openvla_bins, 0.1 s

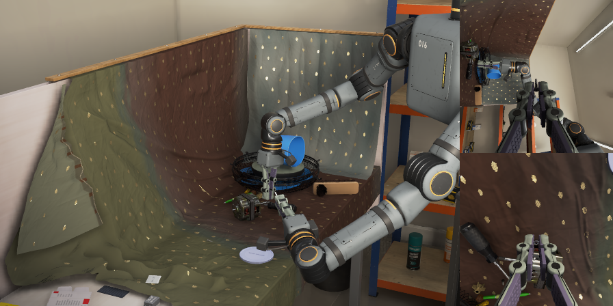R 122 131 2170, -6 97 22, -74 11 -66, 6. L 126 124 1659, -24 -52 82, -9 -83 -56, 6. Camera 906, -1 -95 -31

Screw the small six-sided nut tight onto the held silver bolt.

126 126 110 116 133 127 0 128 128 128 137 148 96 0
